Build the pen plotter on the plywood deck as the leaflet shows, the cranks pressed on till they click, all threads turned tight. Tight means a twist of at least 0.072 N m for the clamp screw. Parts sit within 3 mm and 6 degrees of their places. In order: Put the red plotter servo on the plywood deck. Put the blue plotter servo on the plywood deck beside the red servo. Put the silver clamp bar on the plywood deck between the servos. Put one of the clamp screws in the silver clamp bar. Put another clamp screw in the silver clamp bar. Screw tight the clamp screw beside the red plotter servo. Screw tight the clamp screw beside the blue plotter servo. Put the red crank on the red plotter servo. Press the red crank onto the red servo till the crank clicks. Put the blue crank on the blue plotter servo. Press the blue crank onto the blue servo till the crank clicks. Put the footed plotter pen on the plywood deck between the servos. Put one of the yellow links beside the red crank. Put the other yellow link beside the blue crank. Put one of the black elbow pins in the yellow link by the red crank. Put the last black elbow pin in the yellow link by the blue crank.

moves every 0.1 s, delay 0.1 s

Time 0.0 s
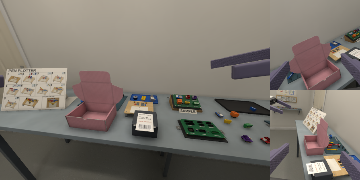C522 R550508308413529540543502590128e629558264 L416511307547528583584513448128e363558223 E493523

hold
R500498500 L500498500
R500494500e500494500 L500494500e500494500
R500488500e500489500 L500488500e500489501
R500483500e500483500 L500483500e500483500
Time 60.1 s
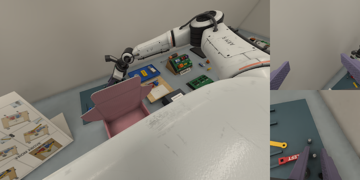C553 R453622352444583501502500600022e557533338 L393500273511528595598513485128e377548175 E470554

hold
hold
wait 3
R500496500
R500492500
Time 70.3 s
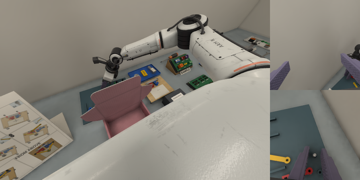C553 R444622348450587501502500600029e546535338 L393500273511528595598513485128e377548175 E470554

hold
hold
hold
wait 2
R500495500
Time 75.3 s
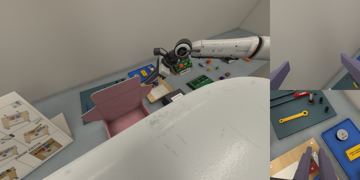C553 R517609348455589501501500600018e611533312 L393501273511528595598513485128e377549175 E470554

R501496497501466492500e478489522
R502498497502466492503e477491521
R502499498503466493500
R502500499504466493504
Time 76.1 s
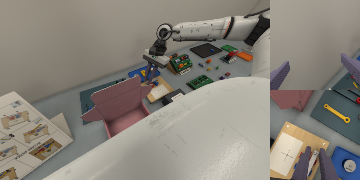C553 R518607346485597480419500559022e592526327 L393500273511528595598513485128e377548175 E470554

R501501501507466497500
R501502501507467498500
R501502502508467499500
R500503503508466500500
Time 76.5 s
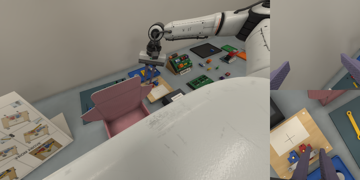C553 R519608347498599486401500512022e588524330 L393500273511528595598513485128e377548175 E470554

R500503503507466500500
R499504502507469501500e499498500
R499504502506473502500
R499502502504481502500
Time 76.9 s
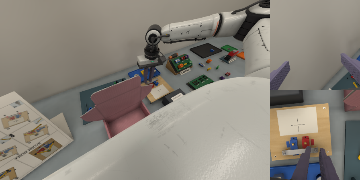C553 R518610348501600498409500459022e588524330 L393500273511528595598513485128e377548175 E470554

R499501501502491501500
hold
hold
R501504500
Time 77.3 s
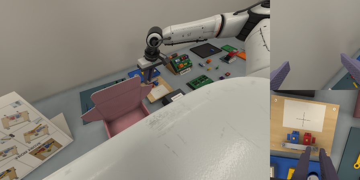C553 R518610348500600500412500452022e589524329 L393500273511528595598513485128e377548175 E470554

R501507499
R500508500
R500507500
R500504500
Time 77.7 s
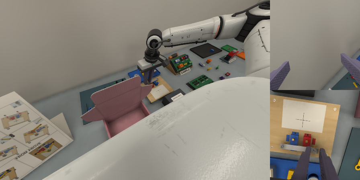C553 R518613348500600500412500452022e588526330 L393500273511528595598513485128e377548175 E470554

hold
hold
R500500500500500500478
hold
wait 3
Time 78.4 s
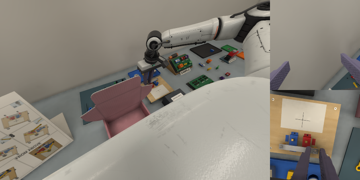C553 R518614348500600500412500452008e588526330 L393500273511528595598513485128e377548175 E470554

hold
R500500500500513500500
R500500500500534500500
R500500500500549500500e500498500
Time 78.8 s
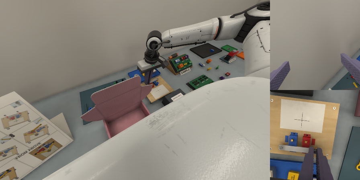C553 R518614348500600500403500474007e588526330 L393500273511528595598513485128e377548175 E470554

R500500500500554500500
R500500500500554500500
R500500500500554501500e499500500
R500500500500555501500
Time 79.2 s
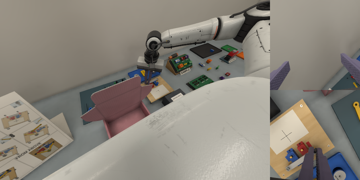C553 R518614348500600500415500552007e588526330 L393500273511528595598513485128e377548175 E470554

R500500500500555500500
R500500500500555500500e500498500
R500500500500554501500
R500500500500554501500
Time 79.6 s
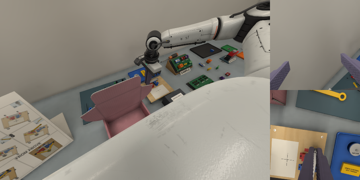C553 R518614348500600500470500596007e588525330 L393500273511528595598513485128e377548175 E470554

R500500500500555500500e499498500
R500500500500555500500
R500500500500555500500
R500500500500554500500
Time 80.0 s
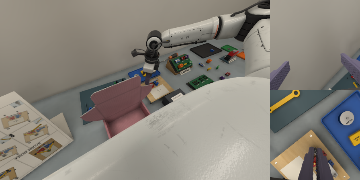C553 R518614348500600500550500587007e588525330 L393500273511528595598513485128e377548175 E470554

R500500500500554500500e500498500
R500500500500555500500
R500500500500555500500
R500500500500554500500e499498500
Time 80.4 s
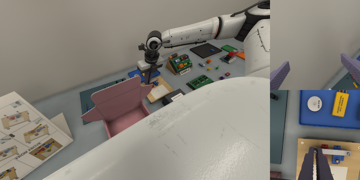C553 R518614348500600500597500523007e588525330 L393500273511528595598513485128e377548175 E470554

R500500500500554500500
R500500500500555500500
R500500500500555500500e500498500
R500500500500542500500
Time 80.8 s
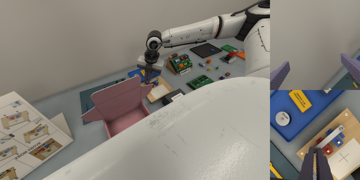C553 R518614348500600500583500445007e588524330 L393500273511528595598513485128e377548175 E470554

R500500500500520500500
R500500500500506500500
R500500500500501500500
hold
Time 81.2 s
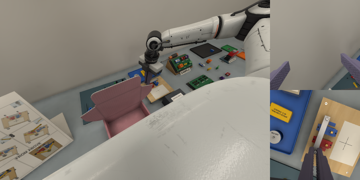C553 R518614348500600500564500423007e588524330 L393500273511528595598513485128e377548175 E470554

R500500500500499500510
R500500500500500500508
R500500500500500500500
hold
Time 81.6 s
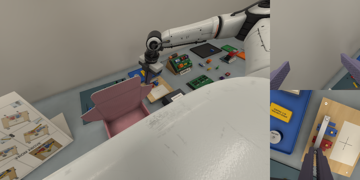C553 R518614348500600500564500423017e588524330 L393500273511528595598513485128e377548175 E470554

R500500500500488500500
R500500500500466500500
R500500500500451500500
R500500500500446500500e500500500
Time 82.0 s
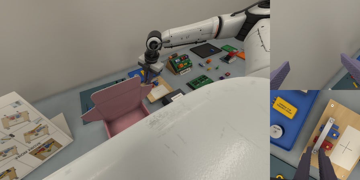C553 R518614348500600500590500457017e588525330 L393500273511528595598513485128e377548175 E470554

R500500500500445500500
R500500500500445500500
R501500500500446500500e499499500
R500500501500446500500
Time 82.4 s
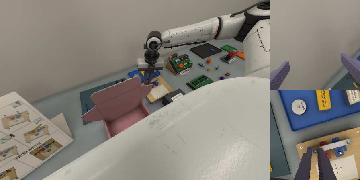C553 R518614348500600500593500537015e588525330 L393500273511528595598513485128e377548175 E470554

R499500500500445500500
R500500500500445500500
R500500500500446500500e500499500
R500500500500446500500
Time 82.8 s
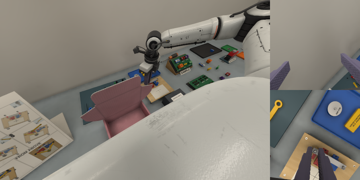C553 R518614348500600500536500593015e588525330 L393500273511528595598513485128e377548175 E470554

R500500500500445500500
R500500500500445500500e500500500
R500500500500445500500
R500500500500446500500
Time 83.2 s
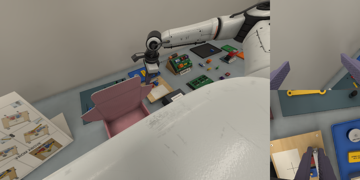C553 R518614348500600500456500590015e588525330 L393500273511528595598513485128e377548175 E470554

R501500500500446500500e499500500
R501500500500445500500
R500500500500445500500
R500500500500446500500
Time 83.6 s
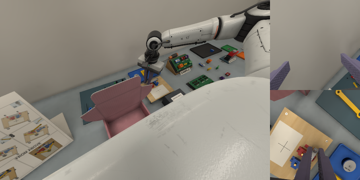C553 R518614348500600500408500539015e588526330 L393500273511528595598513485128e377548175 E470554

R500500500500446499500e498499501
R500500500500445500500
R499500500500457500500
R500500500500480500500
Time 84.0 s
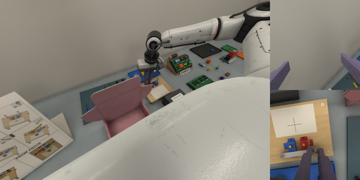C553 R518614348500600499408500461015e588526330 L393501273511528595598513485128e377549175 E470554

hold
hold
R500500500500500500485
hold
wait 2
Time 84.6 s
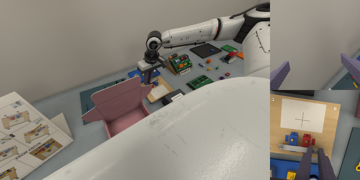C553 R518614348500600500412500452015e588526330 L393501273511528595598513485128e377549175 E470554

hold
hold
R500500500500504500500
R500500500500523500500e499497500
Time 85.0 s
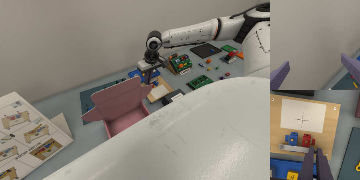C553 R518614348500600500411500454007e588526330 L393501273511528595598513485128e377548175 E470554

R500500500500543500500
R500500500500552500500
R500500500500554500500
R500500500500555500500e499497500
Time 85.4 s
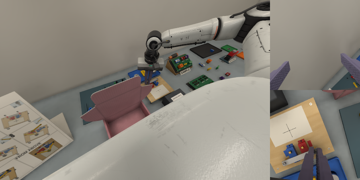C553 R518614348500600500403500524007e588526330 L393500273511528595598513485128e377548175 E470554

R500500500500555500500
R500500500500554500500
R500500500500554500500
R500500500500555500500e500499500
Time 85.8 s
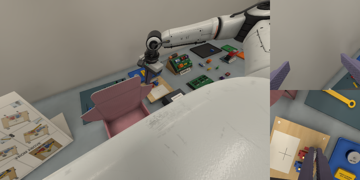C553 R518614348500600500451500587007e588526330 L393500273511528595598513485128e377548175 E470554

R500500500500555500500
R500500500500555500500
R500501500500554500500e499497500
R500501500500554500500
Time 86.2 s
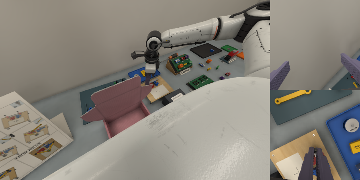C553 R518614348500600499540500592007e588525330 L393500273511528595598513485128e377548175 E470554

R500501500500555500500
R500501500501555500500
R500501500501554500500
R500501500500554500500e500498500
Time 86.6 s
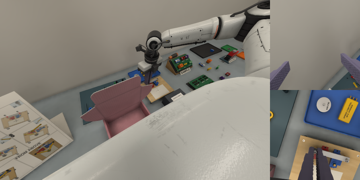C553 R518614348500600500590500543007e588525330 L393500273511528595598513485128e377548175 E470554

R500501500500555500500
R500501500500555500500
R500501500500555500500e500498500
R500501500500554500500
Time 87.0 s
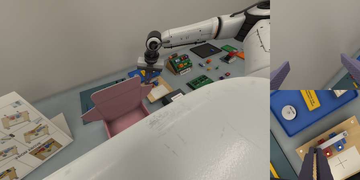C553 R518614348500600500593500463007e588525330 L393500273511528595598513485128e377548175 E470554

R500501500500551500510
R500501500500532500508
R500501500500511500500
hold
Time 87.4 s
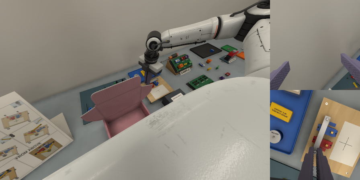C553 R518614348500600500564500423015e588525330 L393500273511528595598513485128e377548175 E470554

R500500500500496500500
R500499500500477500500
R500500500500457500500e499497500
R500500500500447500500
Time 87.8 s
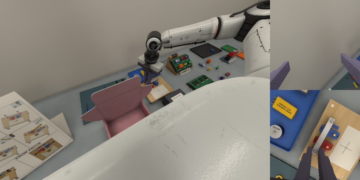C553 R518614348500600500590500457015e587524330 L393500273511528595598513485128e377548175 E470554

R499500500500446500500
R500500500500446500500
R500500501500445500500
R500500500500445500500e499498500
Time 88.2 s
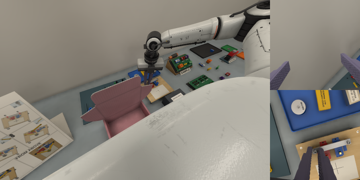C553 R518614348500600500596500528015e588525330 L393500273511528595598513485128e377548175 E470554

R500500500500446500500
R500499500500445500500
R500500500500445500500
R500500500500446500500e500500500
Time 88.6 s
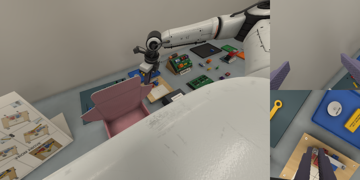C553 R518614348500600500545500589015e588525330 L393500273511528595598513485128e377548175 E470554

R500500500500446500500
R500500500500445500500
R501500500500445499500e500499500
R501500500500446499500
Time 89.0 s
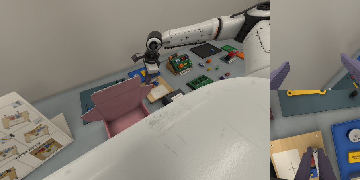C553 R518614348500600500456500590015e588525330 L393500273511528595598513485128e377548175 E470554

R499500500500446500500
R500500500500445500500
R501500500500445500500e499499500
R500500500500446499500
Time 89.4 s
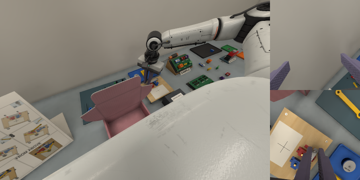C553 R518614348500600500405500530015e588526330 L393500273511528595598513485128e377548175 E470554

R499500500500446499500
R500500500500445500500
R501501500500449500500e499499500
R500500500500468500500
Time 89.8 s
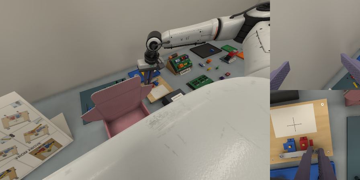C553 R518614348500600500408500462015e588526330 L393500273511528595598513485128e377548175 E470554

hold
hold
R501500500500500500500
hold
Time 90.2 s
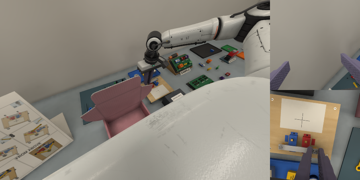C553 R518614348500600500412500452015e588525330 L393500273511528595598513485128e377548175 E470554

R500500500
R499500500500500500485
hold
hold
hold
